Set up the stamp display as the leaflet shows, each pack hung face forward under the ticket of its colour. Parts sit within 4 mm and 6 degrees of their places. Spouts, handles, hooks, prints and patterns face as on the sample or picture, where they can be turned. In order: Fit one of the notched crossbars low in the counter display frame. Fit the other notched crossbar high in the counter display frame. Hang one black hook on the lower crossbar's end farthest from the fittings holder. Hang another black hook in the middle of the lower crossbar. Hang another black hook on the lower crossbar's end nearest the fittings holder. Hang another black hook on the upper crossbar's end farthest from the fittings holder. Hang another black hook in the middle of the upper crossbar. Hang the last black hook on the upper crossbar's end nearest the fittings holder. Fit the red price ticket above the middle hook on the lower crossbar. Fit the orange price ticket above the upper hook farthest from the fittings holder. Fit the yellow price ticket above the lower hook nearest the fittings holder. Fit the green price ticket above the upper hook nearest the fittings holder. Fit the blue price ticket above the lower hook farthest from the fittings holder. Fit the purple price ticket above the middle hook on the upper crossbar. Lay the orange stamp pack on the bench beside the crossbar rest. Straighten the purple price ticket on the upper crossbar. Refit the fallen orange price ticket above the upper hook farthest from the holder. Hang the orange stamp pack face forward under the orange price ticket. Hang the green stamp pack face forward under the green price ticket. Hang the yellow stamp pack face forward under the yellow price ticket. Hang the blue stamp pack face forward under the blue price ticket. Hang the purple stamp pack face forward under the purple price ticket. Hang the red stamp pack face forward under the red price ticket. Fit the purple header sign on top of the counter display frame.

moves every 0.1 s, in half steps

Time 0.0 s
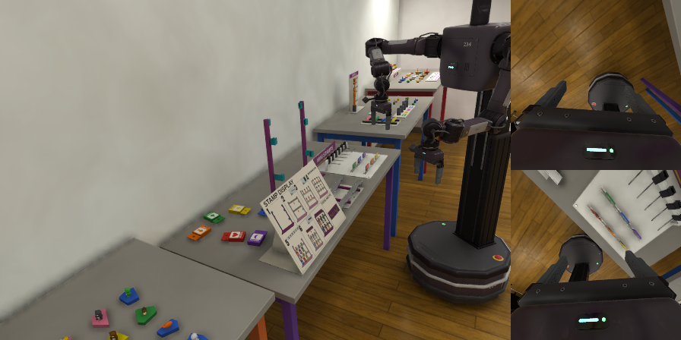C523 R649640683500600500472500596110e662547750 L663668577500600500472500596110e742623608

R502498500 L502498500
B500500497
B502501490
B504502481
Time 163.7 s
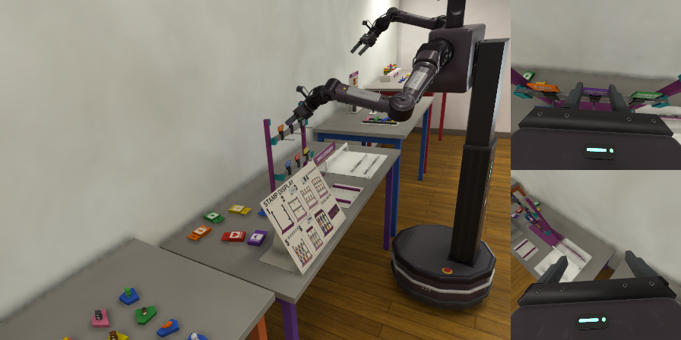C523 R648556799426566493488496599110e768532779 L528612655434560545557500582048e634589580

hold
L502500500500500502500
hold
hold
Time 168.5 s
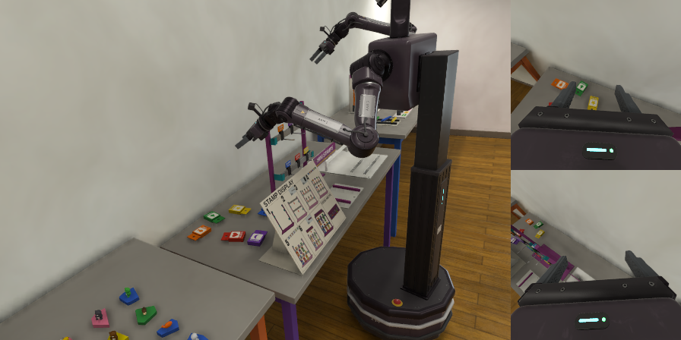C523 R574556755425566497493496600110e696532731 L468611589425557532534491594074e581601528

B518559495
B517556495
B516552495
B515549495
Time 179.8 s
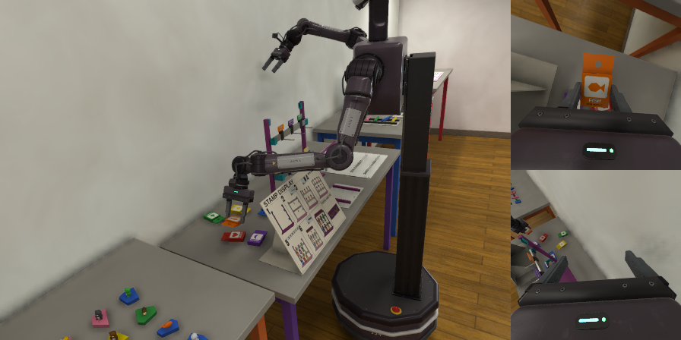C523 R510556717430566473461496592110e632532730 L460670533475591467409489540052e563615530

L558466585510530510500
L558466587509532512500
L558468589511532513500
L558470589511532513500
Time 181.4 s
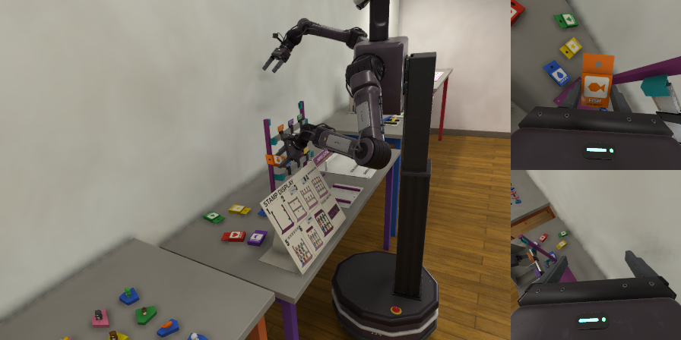C523 R511556717430566473461496592110e632531730 L510643610436565540496445584052e581604505

L549476566509524526500
L545478558509522528500
L540482552509520530500
L534484544508518532500
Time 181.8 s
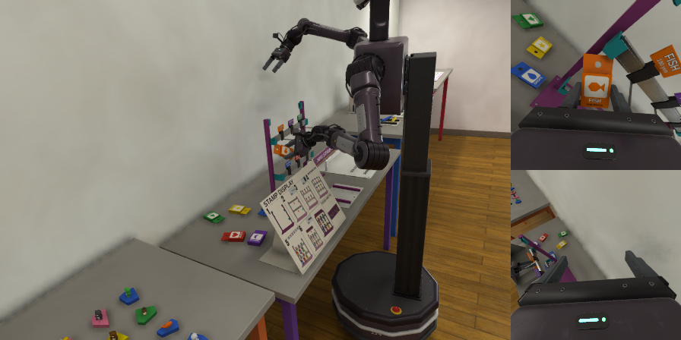C523 R511556718430566473461496592110e632531730 L520638624432548555522442578052e583607509

L530488537508514534500
L529490531506512534500
L527490525506512536500
L527490519504510536500
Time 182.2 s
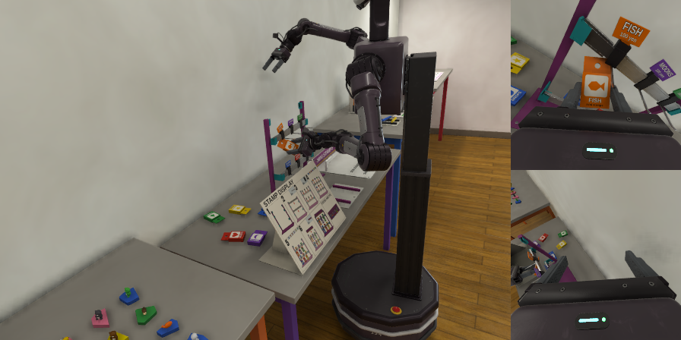C523 R511556718430566473461496592110e632531730 L526636631428527564545447572053e586610512

L529492513502508536500
L530492507500506538500
L526494497496502538500
L525496487494498536500
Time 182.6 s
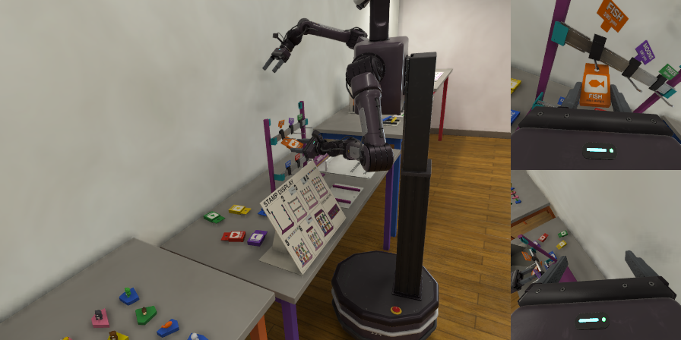C523 R511556718430566473461496592110e632531730 L532635633426506567560463571052e589612514

L521498475492494536500
L518500463490490534500
L514500457488488531500
L510502458489486529500
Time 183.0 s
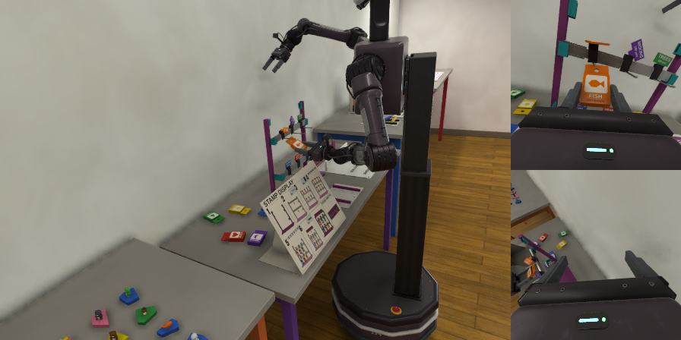C523 R511556718430566473461496592110e632531730 L535635626422492562562485577052e592611514

L502502466489486525500
L489500483491490518500
L480500497496494510500
L484500501
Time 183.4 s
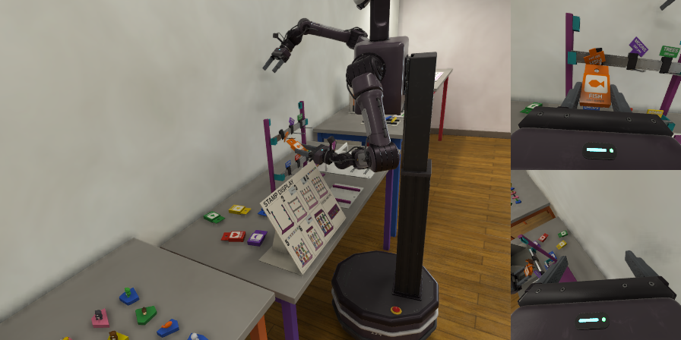C523 R511556718430566473461496592110e632531730 L534635622419484557558499582052e593612516

hold
hold
L502498498
Le492502504
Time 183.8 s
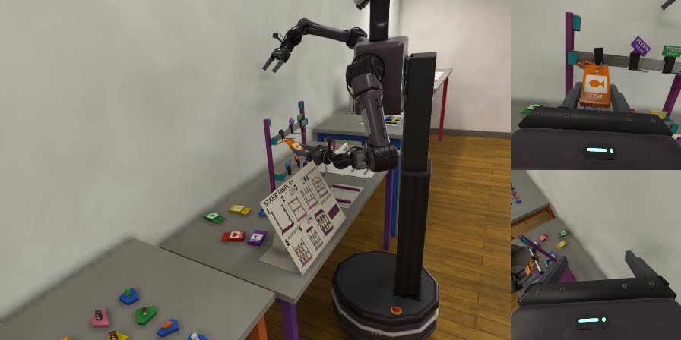C523 R511556718430566473461496592110e632531730 L533635622419484556557499582052e593613516

hold
hold
hold
hold
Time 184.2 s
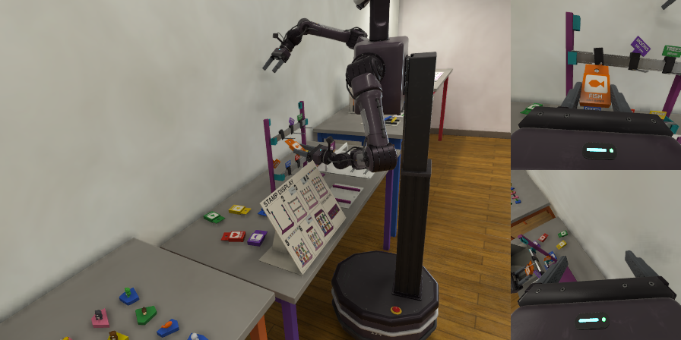C523 R511556718430566473461496592110e632531730 L533635623419484556557499582052e592613516

hold
hold
hold
hold
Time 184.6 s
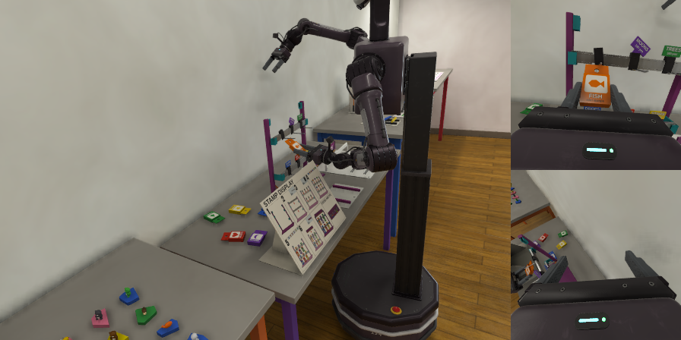C523 R511556718430566473461496592110e632531730 L533635623419484556557499582052e592613516

hold
hold
hold
hold
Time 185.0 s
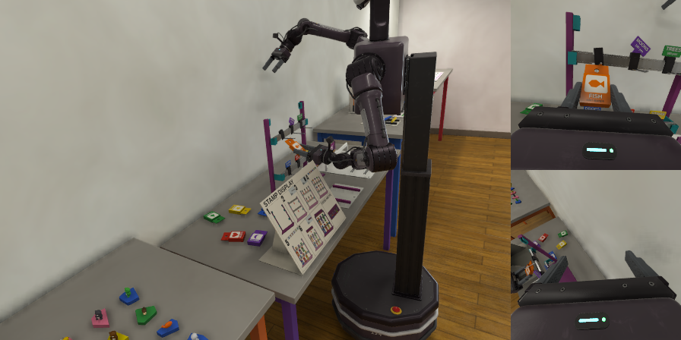C523 R511556718430566473461496592110e632531730 L533635623419484556557499582052e592613516

hold
hold
hold
hold
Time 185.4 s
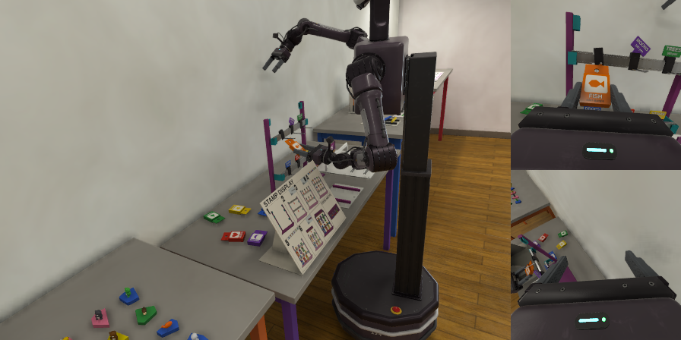C523 R511556718430566473461496592110e632531730 L533635623419484556557499582052e592613516

L510512490
L523526485
L529530487500502498500
L530530497498506496500
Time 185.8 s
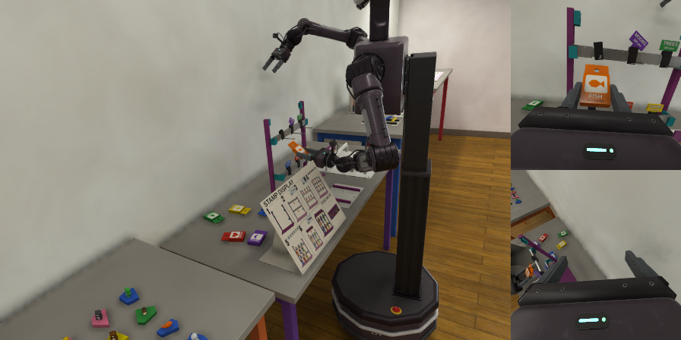C523 R511556718430566473461496592110e632531730 L537640621419485557558498582052e595613516

L531530512496512492500
L535526528497516488500
L538524542495522482500
L542524552495526478500
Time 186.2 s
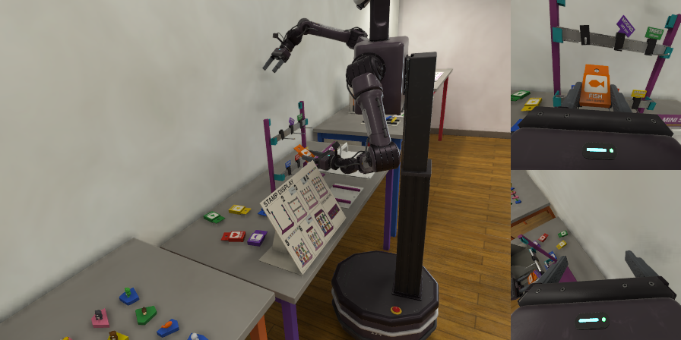C523 R511556718430566473461496592110e632531730 L544646627426494567567495574052e594612515

L543526556493528476500
L545524556491530476500
L545524554491528478500
L545524554491528478500e468506508
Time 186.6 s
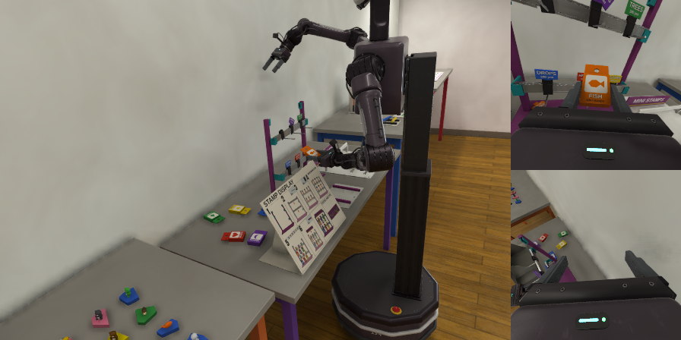C523 R511556718430566473461496592110e632531730 L554652640442510581579485559052e589612516

L548526552489528477500
L546526550487528477500
L548526548485526475500
L548524546481524477500
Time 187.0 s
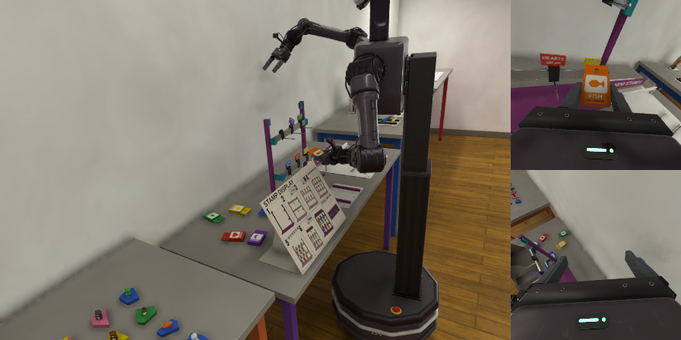C523 R511556718430566473461496592110e632532730 L564658652463527589586475544052e584614519

L550524542479524479500
L548526538477522481500
L545526532473520483500
L543524526471518485500
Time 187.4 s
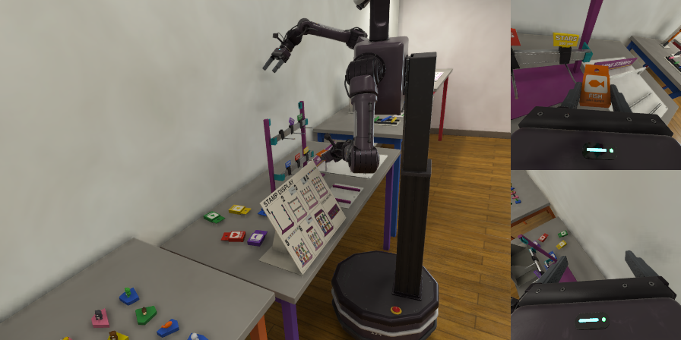C523 R511556718430566473461496592110e632532730 L574664661483548586589469535052e580617526

L541524518469514488500
L539528512464512492500
L538532508464508496500e498516552
L536538506466506500500e499516554
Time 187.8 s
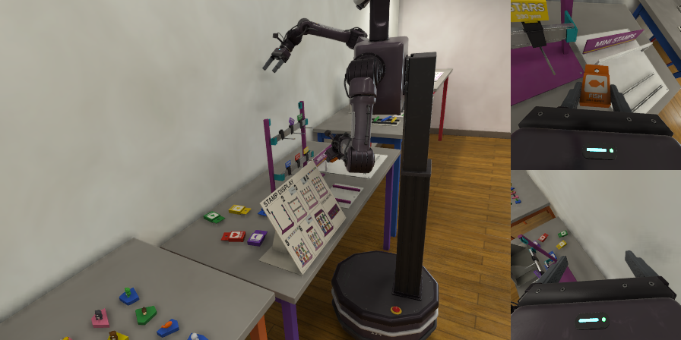C523 R511556718430566473461496592110e632531730 L583670664493569572590473535052e580621535

L530552501471500511500e502514552
L522566495481494521500
L512568491493490528500
L503564488501490528500
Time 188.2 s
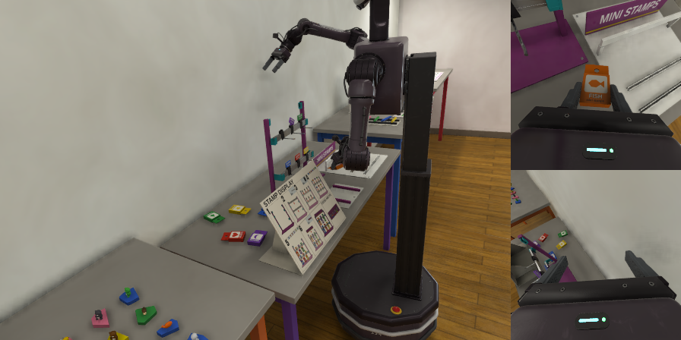C523 R511556718430566473461496592110e632532730 L587682665484578561591488540052e580623546

L499560488503494520500
L498554492502496510500
L500538496502498504500
L502524498
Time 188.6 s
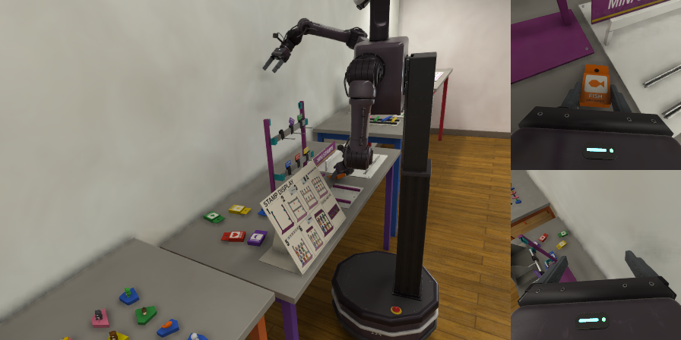C523 R511556718430566473461496592110e632531730 L587696663471574561590499544052e583624550

L502518498500500500500
L500514496
L500508496
hold
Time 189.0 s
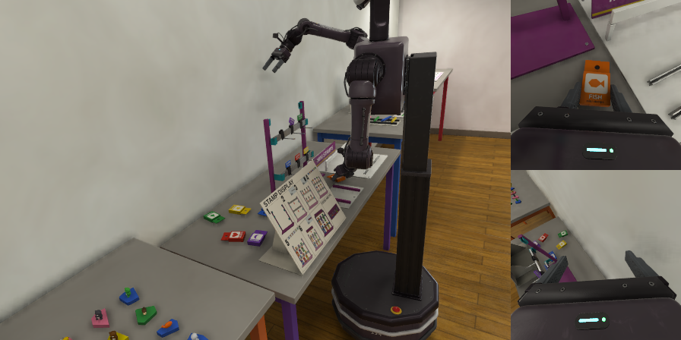C523 R511556718430566473461496592110e632531730 L587699663471574561590499544052e584624551

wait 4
L500500496
hold
hold
hold
L500498498500500500514
hold
hold
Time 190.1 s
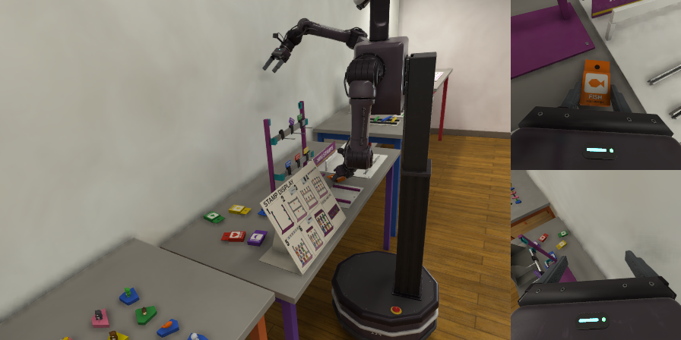C523 R511556718430566473461496592110e632532730 L587699663471574561590499544052e584624551

hold
hold
hold
hold
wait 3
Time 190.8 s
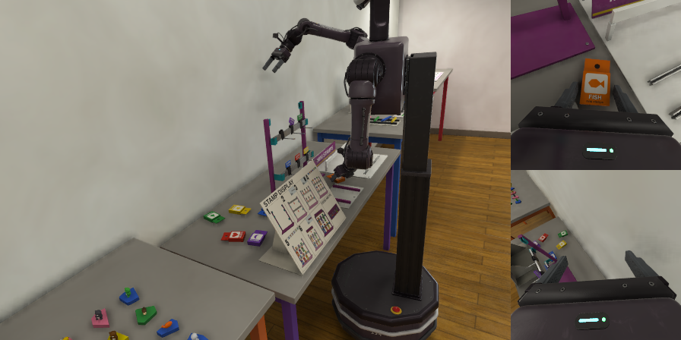C523 R511556718430566473461496592110e632531730 L587699663471574561590499544066e584624551

L503476488e488498489
L499452476500498498500e483494473
L478448463496490494500e480492459
L454454452494484490500
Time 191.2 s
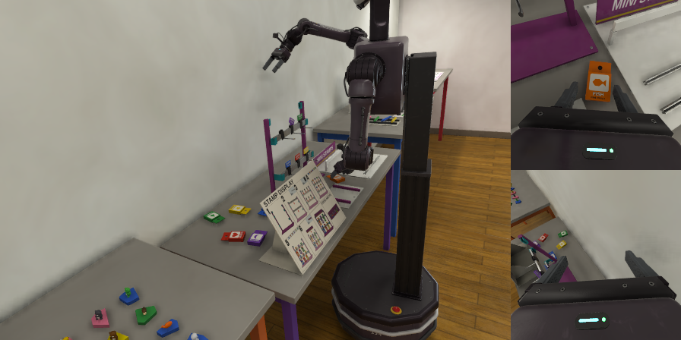C523 R511556718430566473461496592110e632531730 L585691658471575559589498546066e581623545

L434462447495480486500
L427468444495478484500
L423470444493476484500
L424470446493476484500
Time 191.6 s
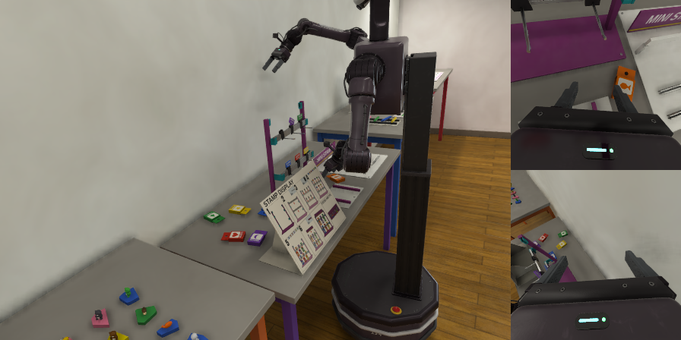C523 R511556718430566473461496592110e632531730 L570683647471581550579490561066e577620533

L434474453495480486500
L448480461494484490500
L471490477496490496500
L490496492
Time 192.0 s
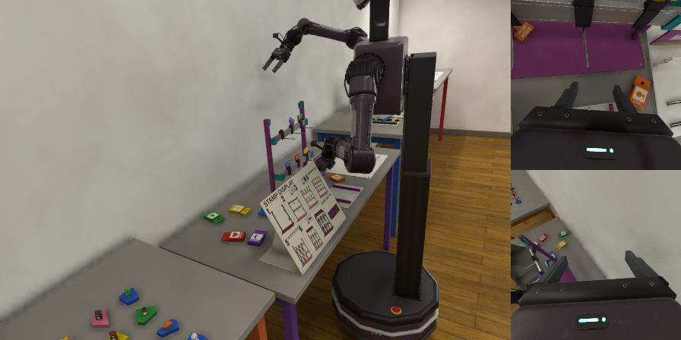C523 R511556718430566473461496592110e632532730 L558679639472586544570487570066e578617526

hold
hold
L502500498
hold
B499498500
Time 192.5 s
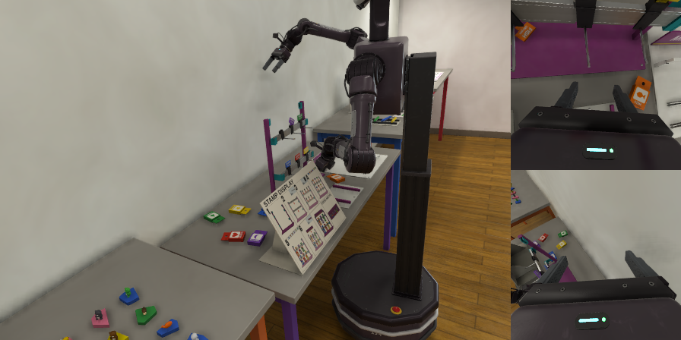C523 R511556718430566473461496592110e632532730 L558679639472586544570487570066e578617526

B495490501
B489479501
L506498502500500500500 B483469502
B478460503
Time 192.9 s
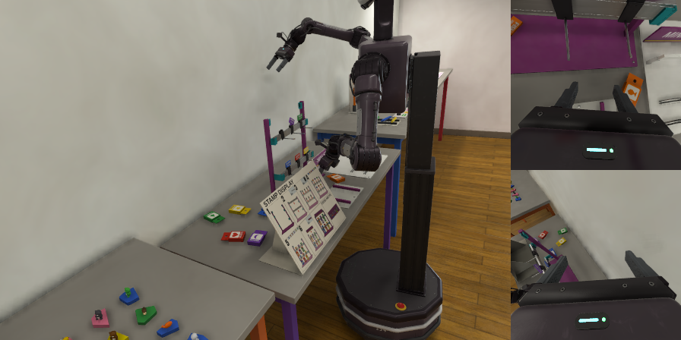C523 R519556723430567473461496592110e639532736 L566679645472586544570486571066e586617531

B474453503
B472449503
B471447504
B472447504
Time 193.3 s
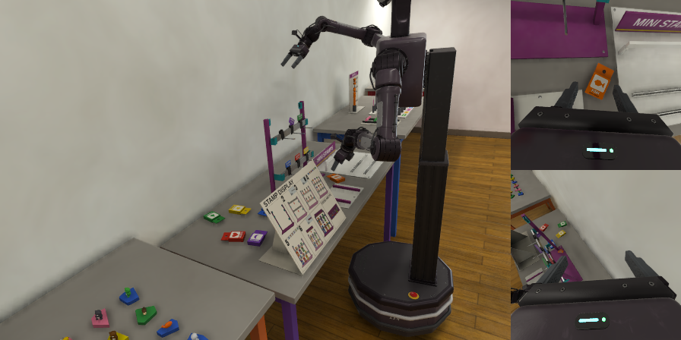C523 R538556736430566472460496592110e658532750 L585679658472586543569487571066e607617545

B473449504
B475453503
B477459503
B482467502
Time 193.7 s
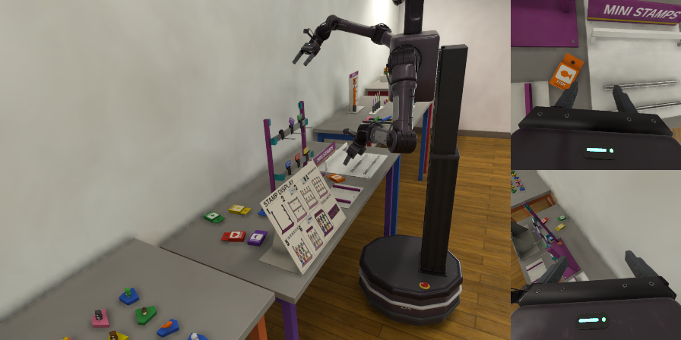C523 R557556751431566471459497591110e675531765 L606679673471586543568487572066e627617559

B487477502
B493487501
hold
hold
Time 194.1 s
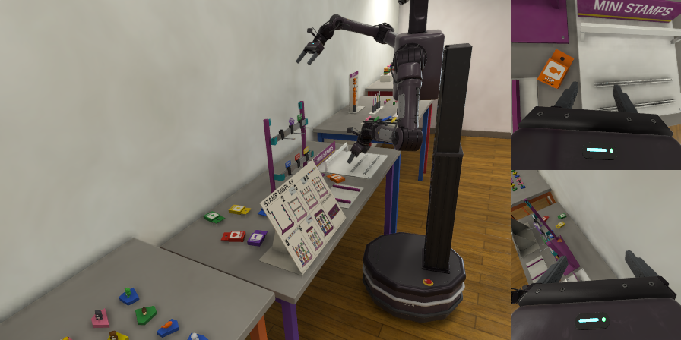C523 R561556753431566471459496591110e681531769 L610679676471586543568487572066e634617563

hold
hold
hold
hold
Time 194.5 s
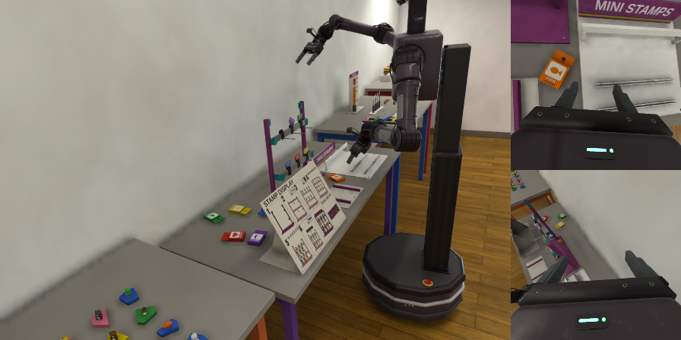C523 R561556753431566471459496591110e681532769 L610679675471586543568487572066e633617563

hold
hold
hold
hold
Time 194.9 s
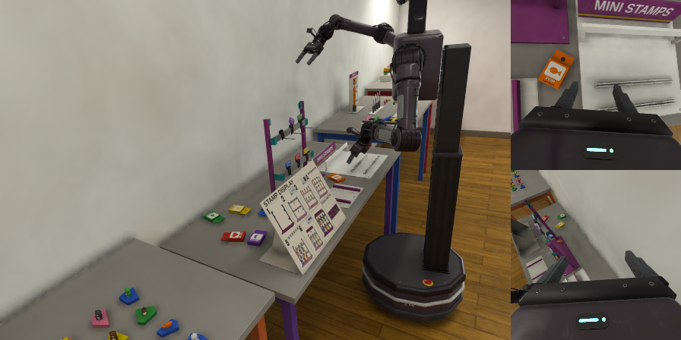C523 R560556753431566471459496591110e681531769 L610679676471586543568487572066e633617564

L479482480502492502478
L455464460504484504500
L438454447506478504500
L432450441506476504500
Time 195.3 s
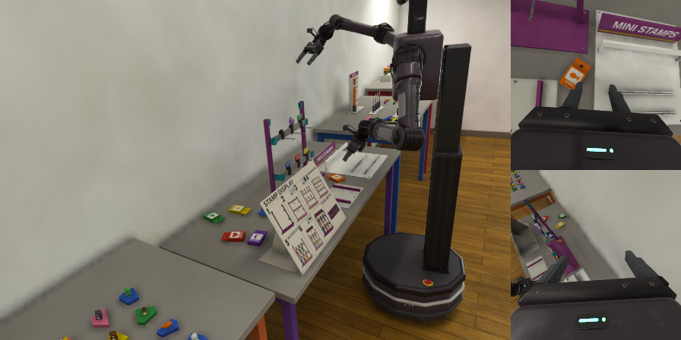C523 R561556753431566471459496591110e681532769 L601673669465584542560486579049e633614557

L428448438506476506500
L428446440505478508500
L430446443505480510500
L430446443505480510500e489466461
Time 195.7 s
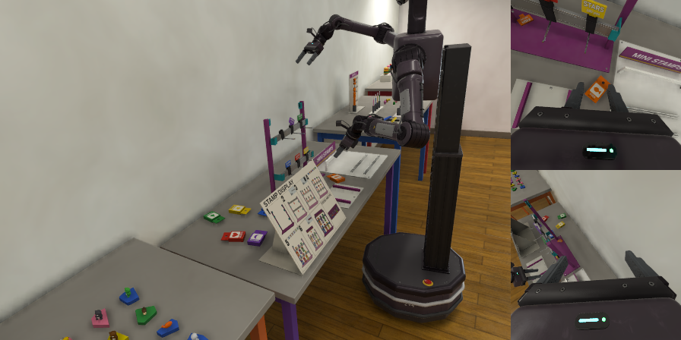C523 R561556753431566471459496591110e681532769 L583660654452579538546486588044e632607548

L428444442505482512500
L428444442505486514500
L430442443505488518500
L430440443502492520500
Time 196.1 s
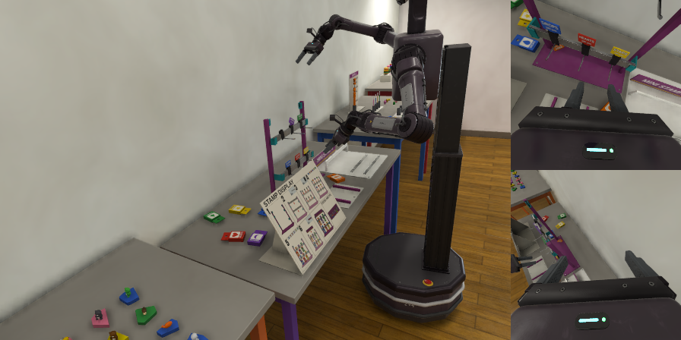C523 R561556753431566471459496591110e681531769 L567647642439572535538487592044e630598539

L430438445500496524500
L430438448500500526500
L427436452502502528500
L425434456502506530500e468428469
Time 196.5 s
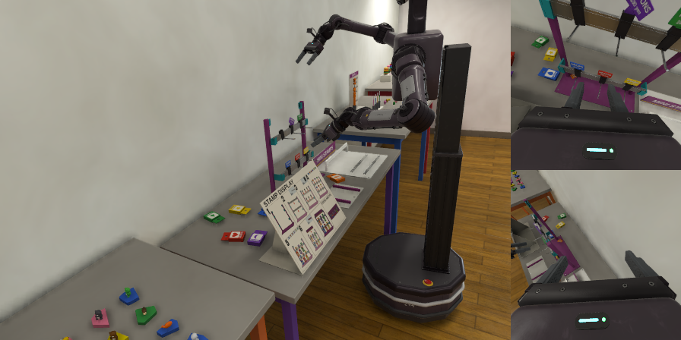C523 R561556753431566471459496591110e681531769 L553635632428560535540494592044e626585530

L423434464504508532500e466430477
L422434476508510531500e471442486
L419436488510514529500
L420440500512516527500
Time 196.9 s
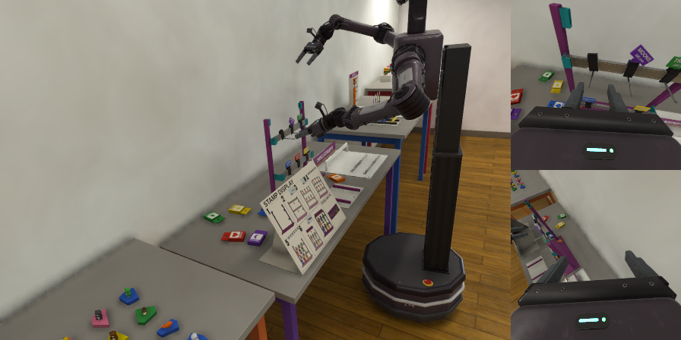C523 R560556753431566471459496591110e681531769 L535621627420540544548499588044e619571527

L425452508510516523500
L435468515509512517500
L448486518505506508500
L462498519502504504500
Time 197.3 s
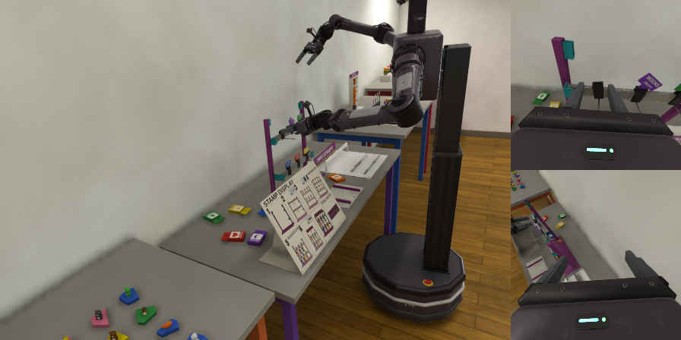C523 R560556753431566471459496591110e681532769 L519614631420527554556500583044e617579530

L483502513
L498500504
L504498498
hold
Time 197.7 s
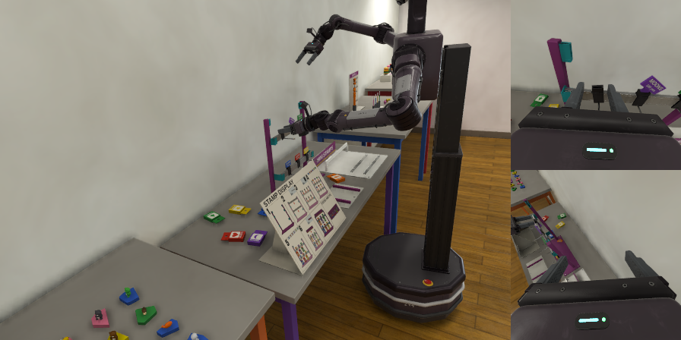C523 R561556753431566471459496591110e681532769 L517614632420526554557501582044e617582532

hold
hold
hold
L504498500
L504498500
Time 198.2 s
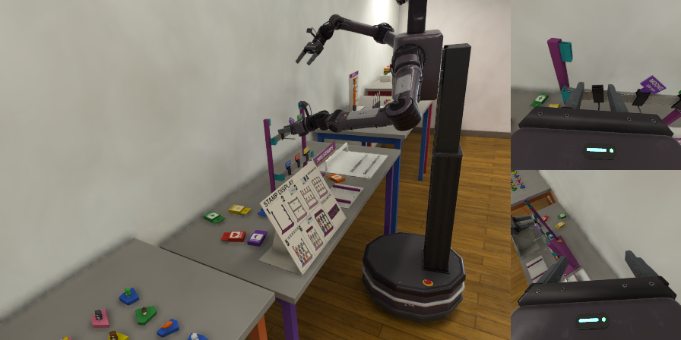C523 R560556753431566471459496591110e681532769 L517614632420526554557501582044e617582532

hold
hold
L496500502
L490502503
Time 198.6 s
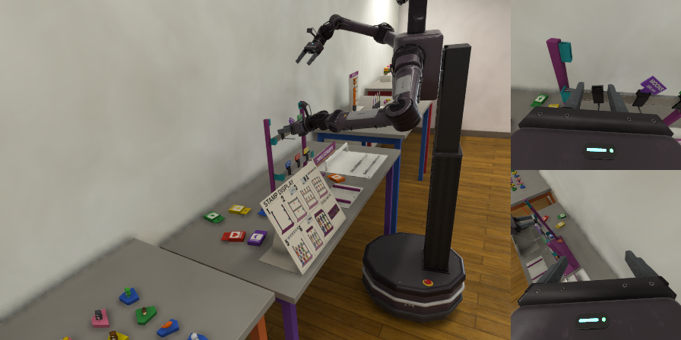C523 R561556753431566471459496591110e681532769 L516615632420526554556501583044e616583533

L490502505502500500500
L492502503
L494500498
L496498494
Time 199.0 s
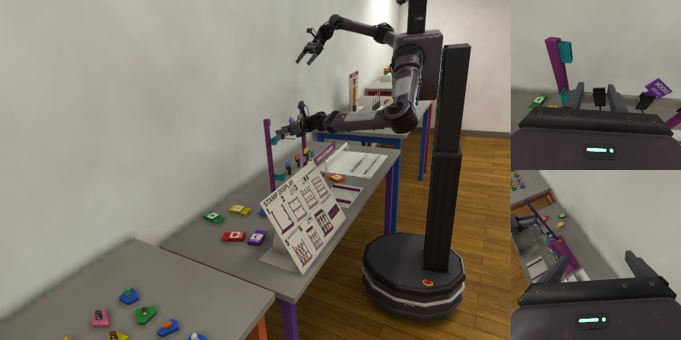C523 R560556753431566471459496591110e681532769 L514615633420526555557500582044e616585534

L498498494
L500498494
L500498496
L502498498
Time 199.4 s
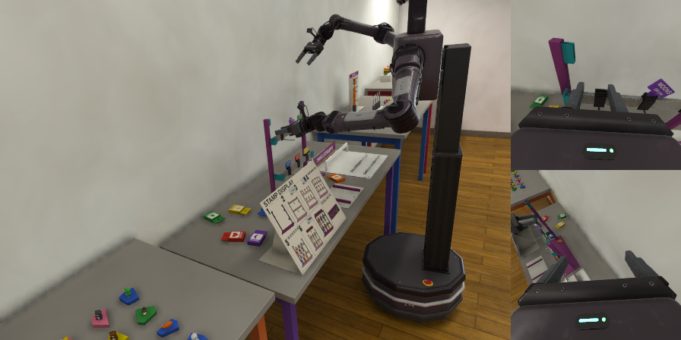C523 R561556753431566471459496591110e681532769 L514615632420526555556500583044e616585534

L508498499
L514498499
L512498499
hold
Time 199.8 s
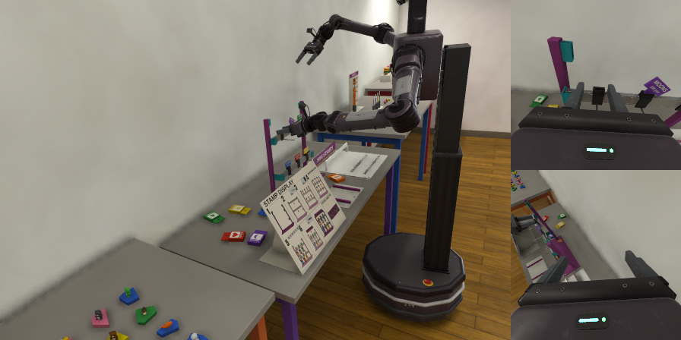C523 R561556753431566471459496591110e681532769 L515615632420526555556500583044e616584533

hold
hold
L525488490498498502512
L549478486494498504500
L558480504487500507500
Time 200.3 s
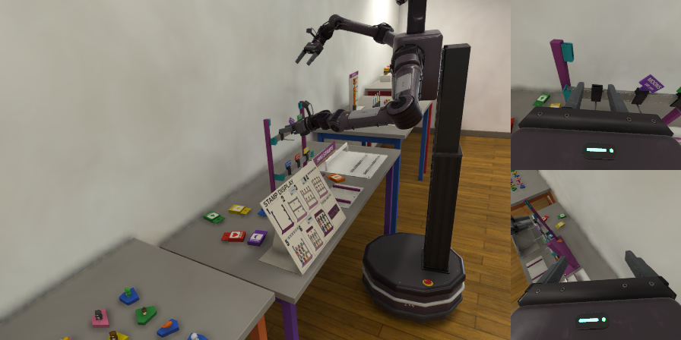C523 R560557753431566471459496591110e681532769 L519614631420526554556501583044e618579530

L552484530479500512500
L547486546473498518500
L542488553468498520500
L544488558468498520500
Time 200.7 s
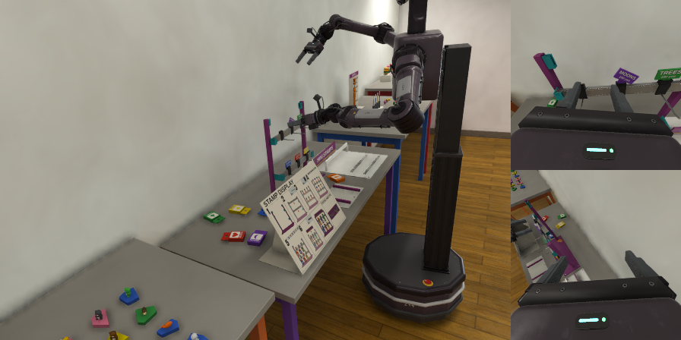C523 R561556753431566471459496591110e681531769 L531610639416527547554525581056e619587534

L544488556468498520500e497578560
L536490551470498520500
L524494548475498516500
L501500538483500511500
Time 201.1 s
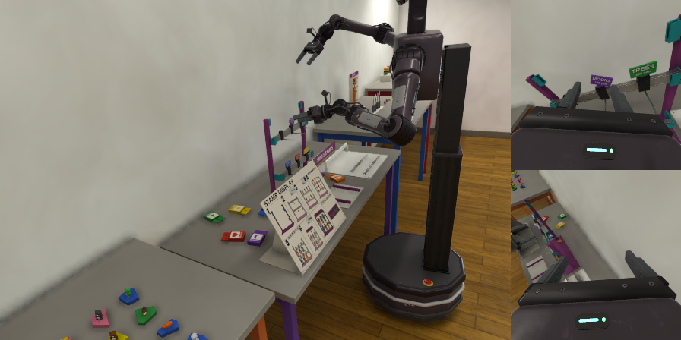C523 R561556753431566471459496591110e681531769 L537608650412525541548546575056e618603548

L482504529491500507500
L483504513496500504500
hold
hold
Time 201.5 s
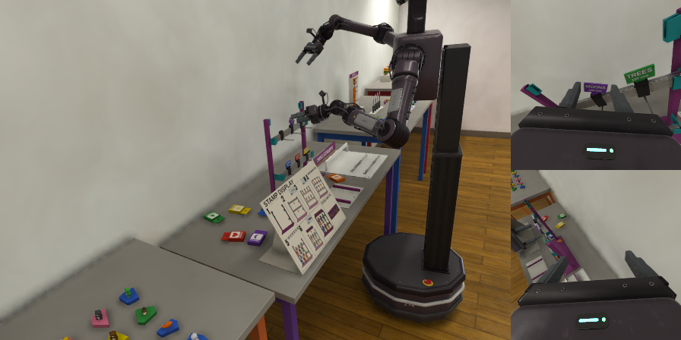C523 R560557753431566471459496591110e681531769 L535609656411524539546553571056e617606554

hold
L502498498
hold
L494502502
